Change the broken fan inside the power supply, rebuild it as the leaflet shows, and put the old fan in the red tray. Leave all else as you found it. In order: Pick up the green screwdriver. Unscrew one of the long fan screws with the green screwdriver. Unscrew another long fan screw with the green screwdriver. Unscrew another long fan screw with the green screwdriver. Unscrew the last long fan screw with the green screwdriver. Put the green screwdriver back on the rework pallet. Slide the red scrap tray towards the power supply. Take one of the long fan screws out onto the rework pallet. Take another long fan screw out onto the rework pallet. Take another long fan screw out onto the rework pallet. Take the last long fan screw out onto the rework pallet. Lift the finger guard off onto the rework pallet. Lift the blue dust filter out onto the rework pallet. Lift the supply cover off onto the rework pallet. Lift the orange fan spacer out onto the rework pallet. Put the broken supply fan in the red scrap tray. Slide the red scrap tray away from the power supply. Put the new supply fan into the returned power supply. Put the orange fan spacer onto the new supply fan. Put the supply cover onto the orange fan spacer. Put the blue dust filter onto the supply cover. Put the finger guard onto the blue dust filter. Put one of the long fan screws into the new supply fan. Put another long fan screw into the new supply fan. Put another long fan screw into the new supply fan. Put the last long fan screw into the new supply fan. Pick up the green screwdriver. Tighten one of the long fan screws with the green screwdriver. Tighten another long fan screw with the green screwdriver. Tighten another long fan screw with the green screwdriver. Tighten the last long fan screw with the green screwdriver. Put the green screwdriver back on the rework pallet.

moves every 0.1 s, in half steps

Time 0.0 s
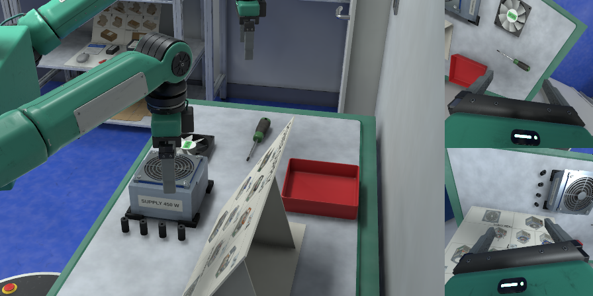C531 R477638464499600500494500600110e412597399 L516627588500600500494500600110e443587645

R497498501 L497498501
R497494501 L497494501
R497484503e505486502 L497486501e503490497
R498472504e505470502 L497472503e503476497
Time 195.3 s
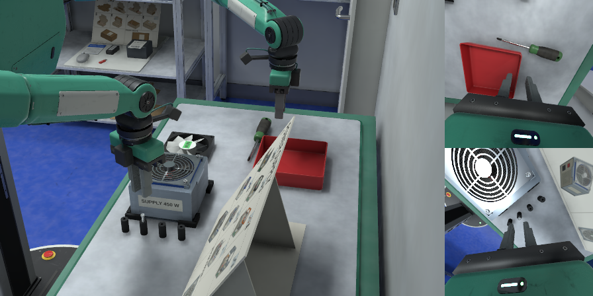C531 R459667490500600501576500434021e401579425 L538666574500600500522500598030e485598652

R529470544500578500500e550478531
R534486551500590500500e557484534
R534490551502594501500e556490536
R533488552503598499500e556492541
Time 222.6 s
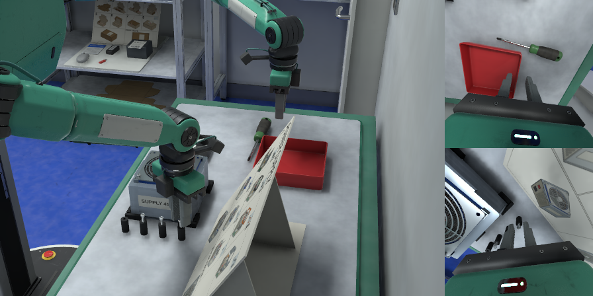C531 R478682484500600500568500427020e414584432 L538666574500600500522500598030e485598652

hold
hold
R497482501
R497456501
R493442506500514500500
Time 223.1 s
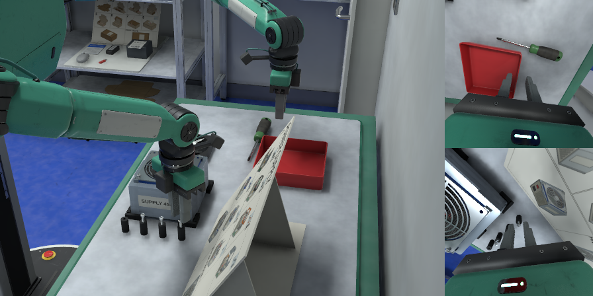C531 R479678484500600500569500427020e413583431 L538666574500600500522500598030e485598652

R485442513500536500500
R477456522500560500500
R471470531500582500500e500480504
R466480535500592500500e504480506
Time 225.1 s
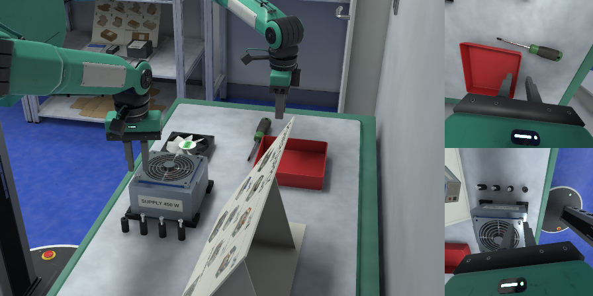C531 R455665508500600500400500499020e414571434 L538666574500600500522500598030e486598652

hold
R499500502
R498508504
R497518503500500500497
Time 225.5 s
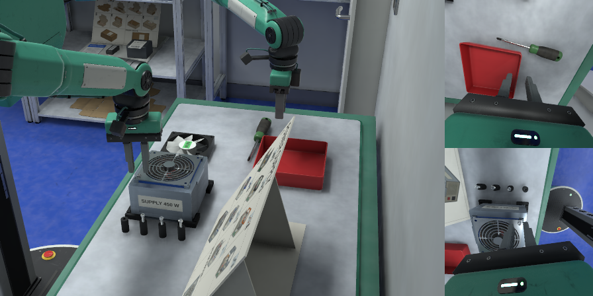C531 R455666508500600500400500499019e414572434 L538666574500600500522500598030e485598652

R497520503
R497518501
hold
R497502501
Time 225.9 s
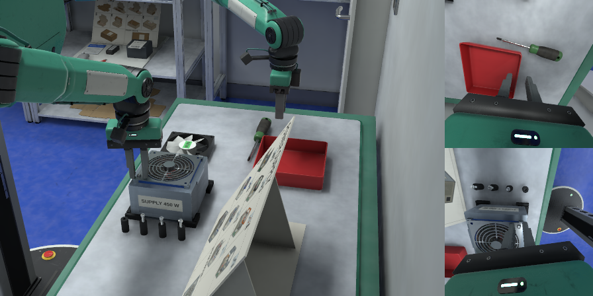C531 R455670508500600500400500499017e416574435 L538666574500600500522500598030e486598652

R497500501498502499483
hold
R497498501500500500500
hold
R497498501500492500500
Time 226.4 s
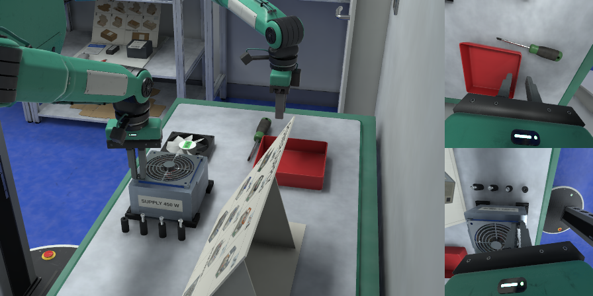C531 R455670508500600500400500500008e416574435 L538666574500600500522500598030e485598652

R497498501500454500500
R497498501500412500500e503496503
R499498502498394499500
R499498502498392499500
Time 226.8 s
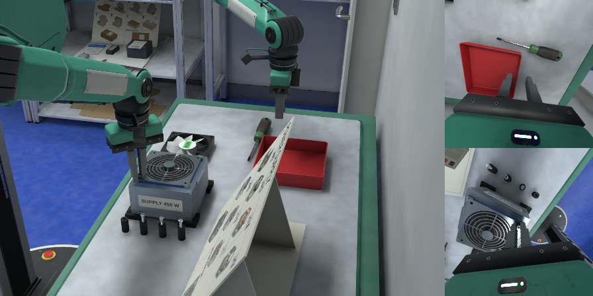C531 R455670508500600500415500447008e416573435 L538666574500600500522500598030e485598652

R499498502500392500500e502500501
R499498502500392500500
R499498502498392499500e505498504
R499498502498392499500
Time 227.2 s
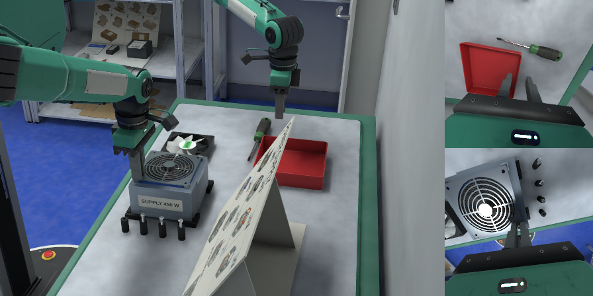C531 R455670508500600500472500404008e416573435 L538666574500600500522500598030e486598652

R499498502500392500500e502498501
R499498502500392500500
R499498502500392500500e505500504
R498498504500392500500
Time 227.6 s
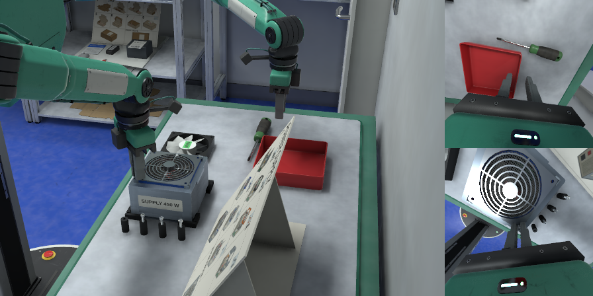C531 R455670508500600500552500414008e416572435 L538666574500600500522500598030e486598652

R498498504500392500500
R498498504500392500500e503498503
R498498504500392500500
R498498504500390500500
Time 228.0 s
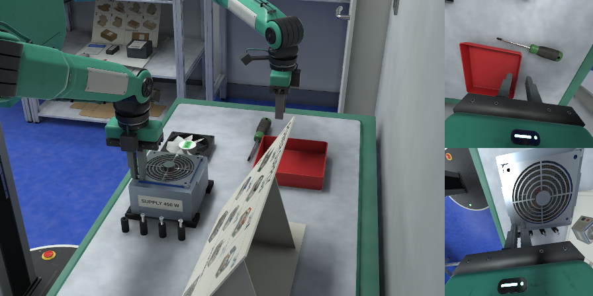C531 R455670508500600499598500480008e416572436 L538666574500600500522500598030e486598652

R498498504500392500500e505498504
R498498504500394500500
R498498504500392500500
R498498504500390500500e502498501
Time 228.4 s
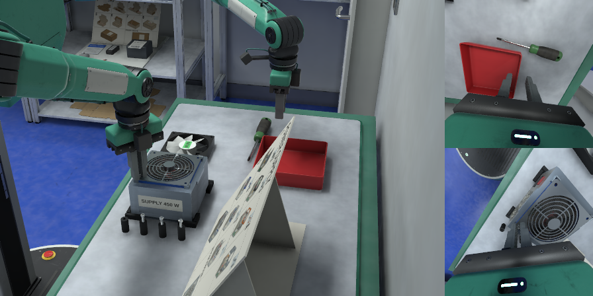C531 R455670508500600500575500567008e416572435 L538666574500600500522500598030e485598652

R497498503498392499500
R497498503498392499500
R497498503499392502500e504502502
R497500503499392502500
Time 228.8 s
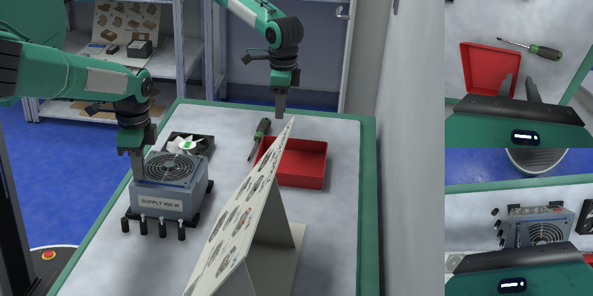C531 R455669508500600500501500600008e416571436 L538666574500600500522500598030e485598652

R497500503498390499500e505498504
R497498501498398499500
R497496501500438500500
R497494501500480500500
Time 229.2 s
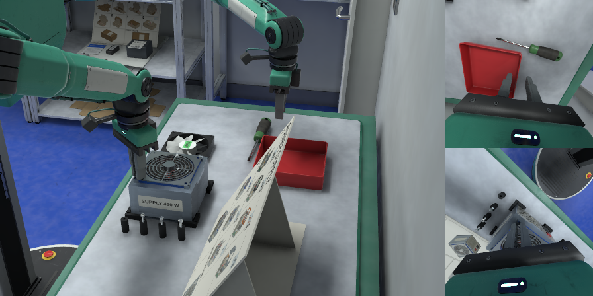C531 R455669508500600500438500578008e416571436 L538666574500600500522500598030e485598652

hold
hold
hold
R499474502
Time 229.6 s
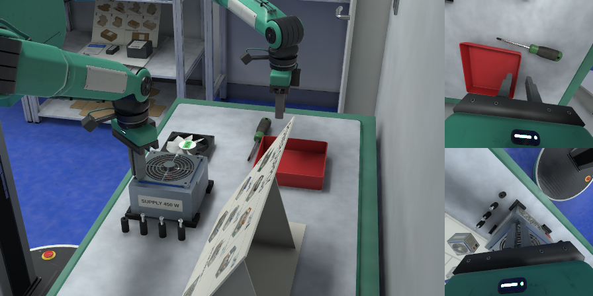C531 R455668508500600500437500578008e416571436 L538666574500600500522500598030e485598652

R497450501
R497436501e481466498
R497438501500506500500
R496458494499532502500
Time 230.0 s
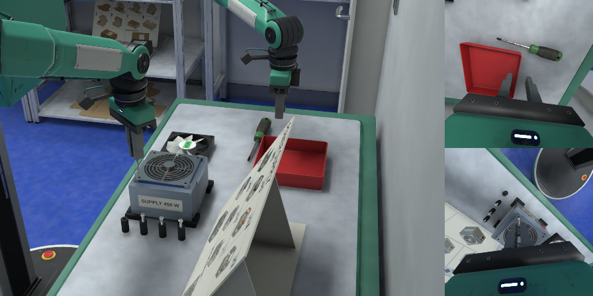C531 R455656508501600500441500581008e412565435 L538666574500600500522500598030e485598652

R493484486499562502500
R492504483500584500500e488498492
R491512481501592498500e488500492
R489514480501596498500e485528480
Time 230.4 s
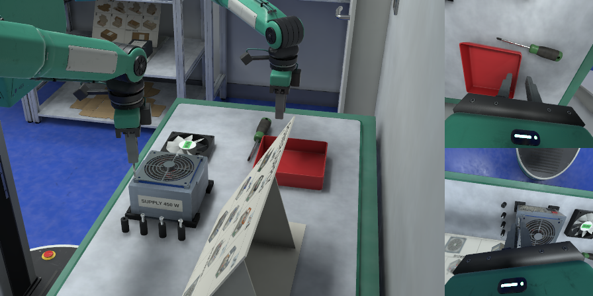C531 R453657504501600500501500600008e408564433 L538666574500600500522500598030e486598652

R489514482500594500500e488536479
R489516480502594501500e487524485
R489516480503596499500e483512488
R490514482501596498500e484516486
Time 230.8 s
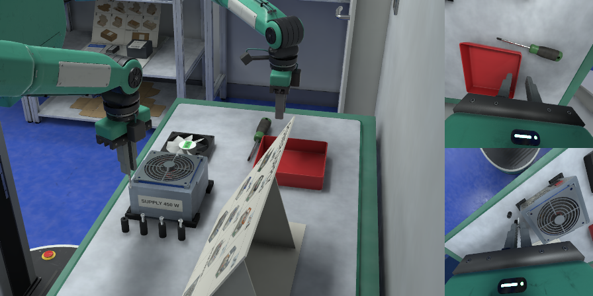C531 R451661499500600500568500574008e404569429 L538666574500600500522500598030e486598652

R490514482500596500500e484536482
R489514480500596500500e482538481
R490516478500596500500e484522486
R490514482501596498500e486512492
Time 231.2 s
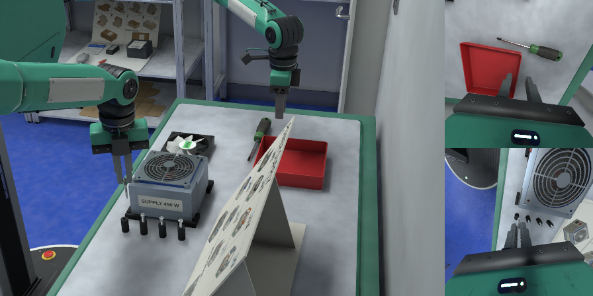C531 R449664495500600500600500509008e400575425 L538666574500600500522500598030e486598652

R490514482501594498500e484512491
R490518482500586500500e490514493
R493522486500574500500e493516492
R494530493500546500500
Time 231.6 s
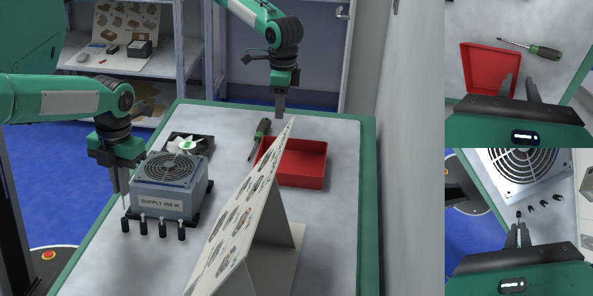C531 R448669491500600500587500451008e396578423 L538666574500600500522500598030e486598652

R496534498
R499522502e509520500
hold
hold
